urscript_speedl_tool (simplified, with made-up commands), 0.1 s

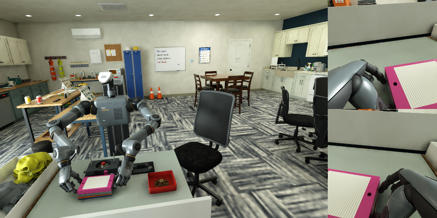R -488 657 774, 53 85 5, -2 8 -100, 27, tips 16 16 123, 26 76 125, 6 44 75, -13 40 67. L -287 658 798, -52 85 -8, -24 -5 97, 28, tips 17 -16 123, 26 -77 125, 6 -44 75, -13 -40 67. Base. Camera 1491, -1 28 96, 100 4 0

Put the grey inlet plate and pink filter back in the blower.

right: speedl(in_tool([0.017, -0.006, 0.010, 0.00, 0.00, 0.00]), a=5)
right: rq_move(182)
right: set_thumb([0.000, 0.000, 0.000])
right: set_index([0.000, 0.000, 0.000])
right: set_middle([0.000, 0.000, 0.000])
right: set_ring([0.000, 0.000, 0.000])
left: speedl(in_tool([0.020, 0.005, 0.013, 0.00, 0.00, 0.00]), a=5)
left: rq_move(181)
left: set_thumb([0.000, 0.000, 0.000])
left: set_index([0.000, 0.000, 0.000])
left: set_middle([0.000, 0.000, 0.000])
left: set_ring([0.000, 0.000, 0.000])
set_base([0.000, 0.000, 0.00])
